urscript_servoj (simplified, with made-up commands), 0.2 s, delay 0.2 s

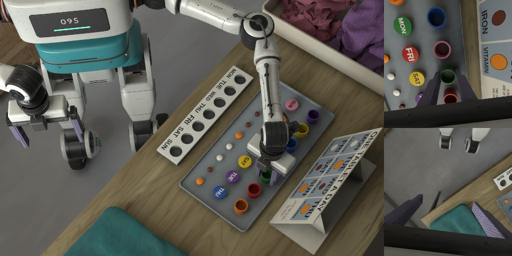R joints 121 16 -97 79 -61 98 -118, 465 -57 282, 0 0 -100, 0 100 0, 128. L joints 84 60 -91 64 90 -83 -41, 519 500 22, 0 0 -100, 71 71 0, 37. Torso joints 313. Base. Camera 1179 257 1562, -48 3 -88, 11 99 -3
right: servoj([2.1096, 0.2878, -1.6940, 1.3715, -1.0723, 1.7073, -2.0565])
right: rq_move(0)
left: servoj([1.4605, 1.0511, -1.5881, 1.1184, 1.5708, -1.4452, -0.7170])
left: rq_move(181)
set_torso([0.313])
set_base([0.000, 0.000, 0.0000])

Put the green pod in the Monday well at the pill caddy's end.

right: servoj([2.1101, 0.2891, -1.6937, 1.3734, -1.0721, 1.7070, -2.0558])
left: servoj([1.4851, 1.0578, -1.5785, 1.1296, 1.5675, -1.4780, -0.7127])
left: rq_move(255)
set_base([0.000, 0.000, 0.0003])
